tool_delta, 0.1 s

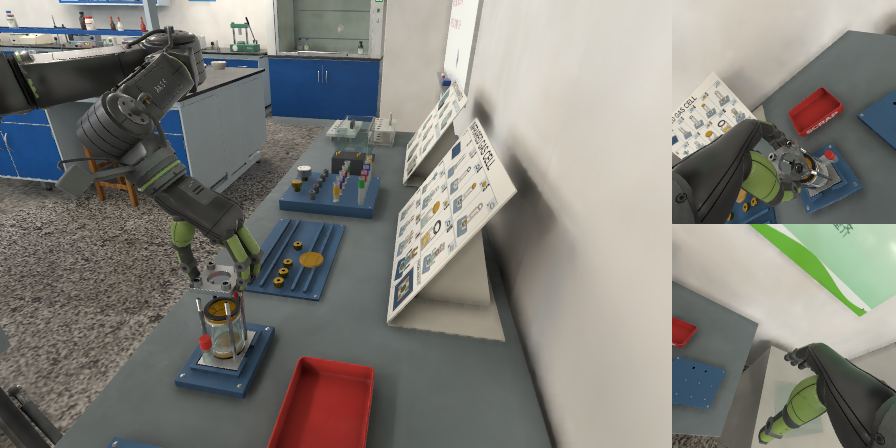R -297 44 41, 0 100 0, 90 0 -44, 96, tips 15 -12 123, 21 106 124, 4 106 125, -13 107 122, -28 104 102. L -156 317 429, 2 100 1, -98 1 17, 53, tips 15 -14 124, 24 -82 125, 7 -82 125, -10 -42 56, -22 -42 51. Base. Camera 467, 1 48 88, 100 -1 0

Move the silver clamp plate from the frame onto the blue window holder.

R500500500500500500500 L471500483500500500485t501482498i499508499m500509498r500500500l501501500 B500500500
